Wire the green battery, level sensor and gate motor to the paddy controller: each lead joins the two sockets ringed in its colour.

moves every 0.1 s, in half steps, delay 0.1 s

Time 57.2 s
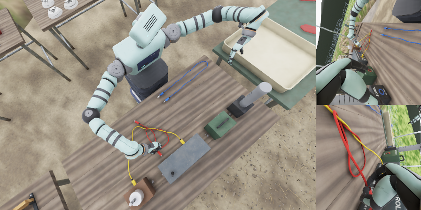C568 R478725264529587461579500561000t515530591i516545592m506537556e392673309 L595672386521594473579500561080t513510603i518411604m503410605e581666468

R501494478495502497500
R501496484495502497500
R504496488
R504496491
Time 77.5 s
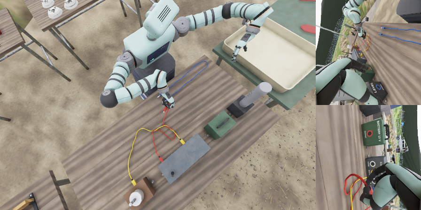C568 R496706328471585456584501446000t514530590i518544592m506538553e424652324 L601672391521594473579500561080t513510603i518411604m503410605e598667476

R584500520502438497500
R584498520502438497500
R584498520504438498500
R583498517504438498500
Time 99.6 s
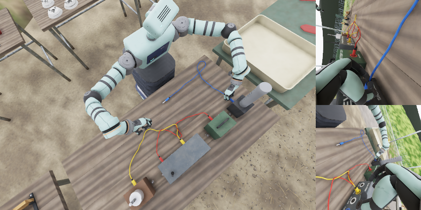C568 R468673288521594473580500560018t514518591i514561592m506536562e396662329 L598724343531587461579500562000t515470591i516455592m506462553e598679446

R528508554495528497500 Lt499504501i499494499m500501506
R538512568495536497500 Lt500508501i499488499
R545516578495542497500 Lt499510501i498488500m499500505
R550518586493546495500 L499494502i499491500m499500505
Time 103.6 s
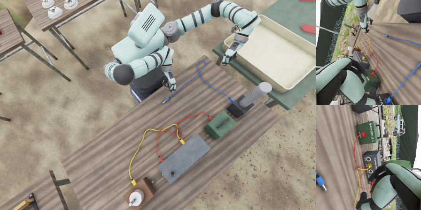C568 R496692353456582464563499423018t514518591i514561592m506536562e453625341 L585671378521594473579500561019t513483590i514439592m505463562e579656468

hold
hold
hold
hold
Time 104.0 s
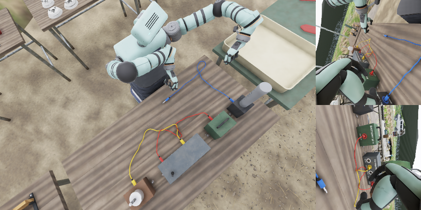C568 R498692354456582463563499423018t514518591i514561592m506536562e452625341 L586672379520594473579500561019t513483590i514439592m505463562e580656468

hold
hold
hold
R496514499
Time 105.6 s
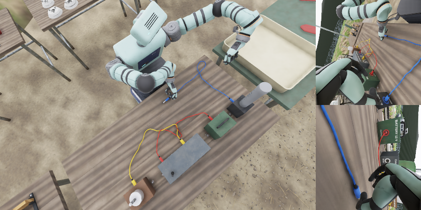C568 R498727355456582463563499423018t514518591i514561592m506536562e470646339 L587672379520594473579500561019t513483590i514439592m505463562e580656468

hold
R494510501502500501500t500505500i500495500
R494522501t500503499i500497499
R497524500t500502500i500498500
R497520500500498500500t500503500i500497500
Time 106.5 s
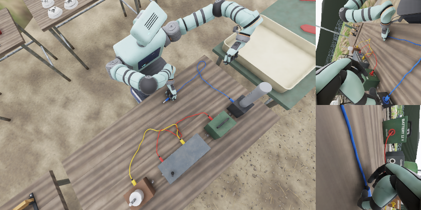C568 R498734355455582463564501423011t514523591i514556592m506536562e473651339 L587672379520594473579500561019t513483590i514439592m505463562e580656468

Rt500499500i500498500
Rt500502499i500496499m500500498
Rt501504500i501496500m500500501
Rt501504500i501495500
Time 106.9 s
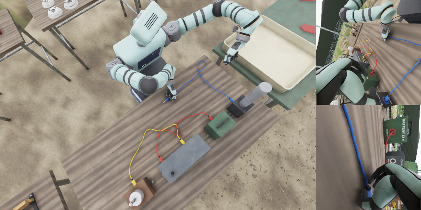C568 R498735355455582464564501423009t514523590i515553591m506536561e473651339 L587672379520594473579500561019t513483590i514439592m505463562e580656468

Rt500504501i500496501
Ri500496500
Rt500502500i500495500
Rt500502500i501495500
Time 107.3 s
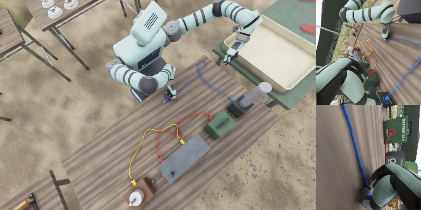C568 R498735355455582464564501423002t514527591i515548592m506536563e473651339 L587672379520594473579500561019t513483590i514439592m505463562e580656468

Rt500503500i500495500
Rt500502500i500499500
Rt500502499i500498499m500500499
Rt501505497i501495497m500500498
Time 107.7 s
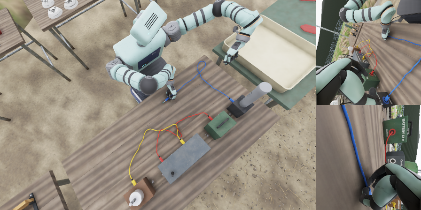C568 R498735355456582464564501423000t514528591i516545592m506536563e473651339 L587672379520594473579500561019t513483590i514439592m505463562e580656468

Rm500500497
Rt501503498i501496498
Rm500500497
Rt500503499
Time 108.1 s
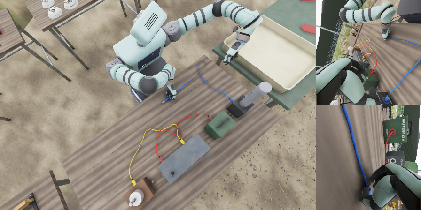C568 R498735355456582464564501423000t515529590i516545592m506536560e473651339 L587672379520594473579500561019t513483590i514439592m505463562e580656468

Rm500500497
hold
R497496500
R497486500e494502491
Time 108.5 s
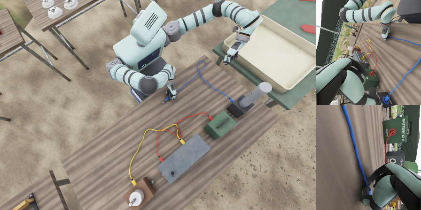C568 R498735355456582464564501423000t515529591i516545592m506537557e473651339 L587672379520594473579500561019t513483590i514439592m505463562e580656468

R497474500
R497466500
R497456500
R497444500
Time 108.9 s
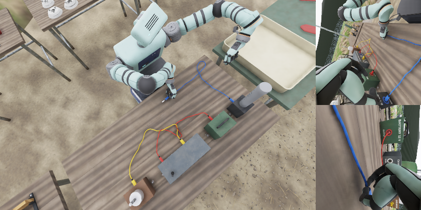C568 R498729355456582464564501423000t515529591i516545592m506536557e471648338 L587672379520594473579500561019t513483590i514439592m505463562e580656468

R497434500e472460498
R496426495500498500500e464462492
R494424488500492500500e452462481
R484436464501476498500e427490444
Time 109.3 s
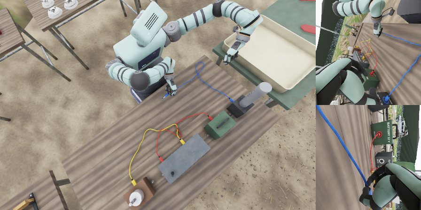C568 R497714354456582463565501424000t515529591i516545592m506536557e464639338 L587672379520594473579500561019t513483590i514439592m505463562e580656468

R476454437501458498500m500501499
R470476421504446498500t500504498
R466492413504442498500t500505498i500495498m500501498
R464498409502442497500i501495497
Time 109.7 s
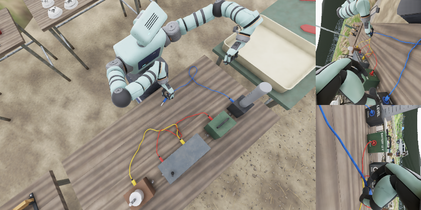C568 R493706339472584454587501451000t515529590i516545592m506537556e442644320 L587672379520594473579500561019t513483590i514439592m505463562e580656468

R464500409502442497500t501506498i501494497m500500498
R464500409501440498500t501507497i501494496m500500498
R465498410501438498500i501493496
R465498410503438500500
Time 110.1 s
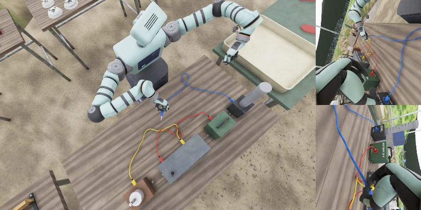C568 R487707319496586449600501494000t515530590i516544592m506538554e403665309 L586672379520594473579500561019t513483590i514439592m505463562e580656468

R467498408502440501500
R471498406503440500500
R475500407504442498500
R486512412501452498500
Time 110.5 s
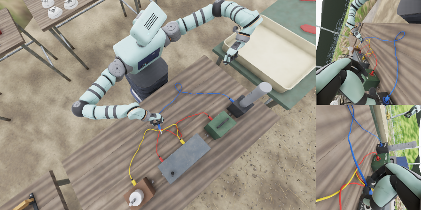C568 R481707298518587455592501538000t515530590i516544592m506538553e380666317 L586672379520594473579500561019t513483590i514439592m505463562e580656468

R498526423498462499500
R511538439498476499500
R519544455500488500500
R524546463
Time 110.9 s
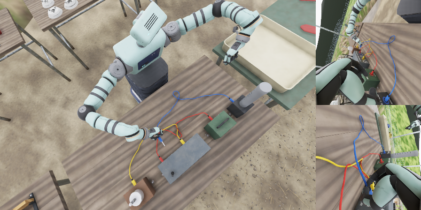C568 R481713283529587461581499559000t515530590i516544592m506538553e384673314 L586672379520594473579500561019t513483590i514439592m505463562e580656468

R525544468
R519536477497500500500
R513524485
R507510493i501494497
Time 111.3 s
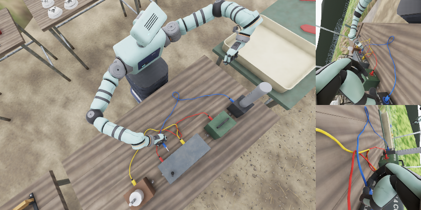C568 R487724275530588462580499561000t515530590i516544592m506538553e392681311 L586672379520594473579500561019t513483590i514439592m505463562e580656468

Rt501504498i501496498
Rm500500501
Rt500503499m500500502
hold
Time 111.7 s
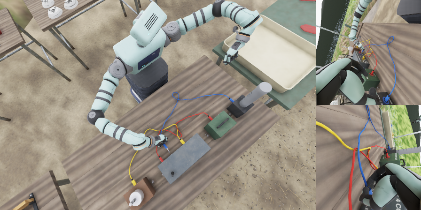C568 R487725274530587461580500560000t515529591i516544592m506538553e393682310 L586672379520594473579500561019t513483590i514439592m505463562e580656468

hold
R497496493502496501500
R493494485503494502500
R494494484502494501500
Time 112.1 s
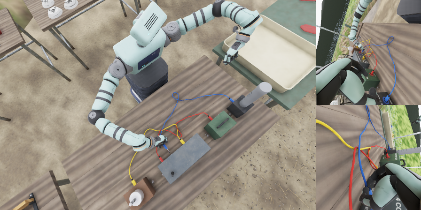C568 R487725273530588463579500562000t515529591i516544592m506538555e394682310 L586672379520594473579500561019t513483590i514439592m505463562e580656468

R498494486502494501500
R500496490m500499501
R502496494
R503496495
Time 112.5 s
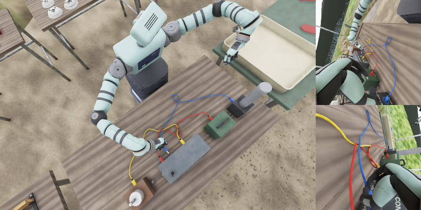C568 R487724270530589465577499564000t515529591i516544592m506537555e397683309 L586672379520594473579500561019t513483590i514439592m505463562e580656468

R503496495
R503496495
R503496495
hold
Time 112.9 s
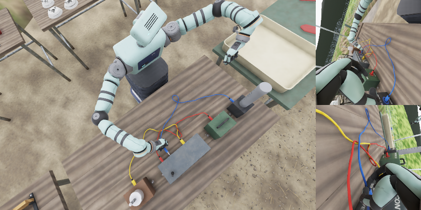C568 R488724268530589465577500564000t515529591i516544592m506537556e399684309 L586672379520594473579500561019t513483590i514439592m505463562e580656468

hold
hold
R503498500
R506498495
R507498493
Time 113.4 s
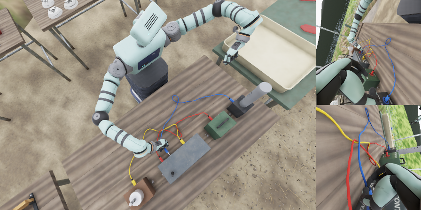C568 R489724268530589465577500564000t515529591i516544592m506537556e400684308 L586672379520594473579500561019t513483590i514439592m505463562e580656468

R506496492e519498497
R507496490t500504498
R507498490t500505498m500501499
R507500490t500506498i501495497
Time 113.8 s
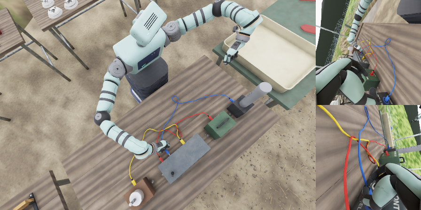C568 R490724266530589465577500564000t515529591i516544592m506537556e403683308 L586672379520594473579500561019t513483590i514439592m505463562e579656468

R505498489t500506498i501494497m500501498
R508498489t499507497i501493496m500500498
R510498485
R509500484
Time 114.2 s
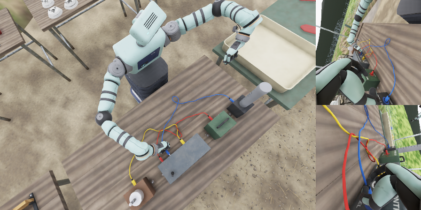C568 R491724264530589465577500564000t517530590i517544592m506538554e405684308 L586672379520594473579500561019t513483590i514439592m505463562e580656468

R509498487
R508496489
R508496489
R509498487
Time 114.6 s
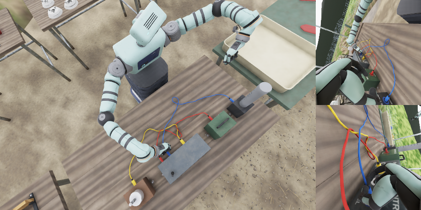C568 R492724262530589465577500564000t518530590i518544591m506537553e408685307 L586672379520594473579500561019t513483590i514439592m505463562e580656468

R508498489
R505498493
R501498498
R499498502
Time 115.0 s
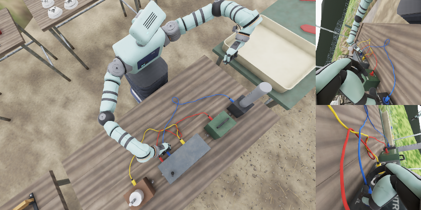C568 R492724262530589465577500564000t518530590i518545591m506537553e408685307 L586672379520594473579500561019t513483590i514439592m505463562e580656467

R497496505
R498496506
R498498506
hold
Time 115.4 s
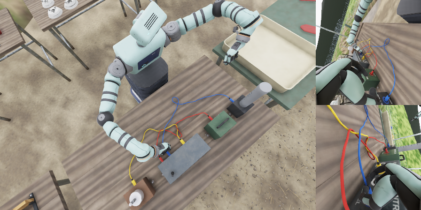C568 R492724263530589465577500564000t516530590i518544592m506537553e406685307 L587672379520594473579500561019t513483590i514439592m505463562e580656468

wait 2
Rt500503499i499498498m500500501
Rt499496501i498506499m499500505
Rt499492501i497512500m499501506
Rt499491501i498514500m500501506
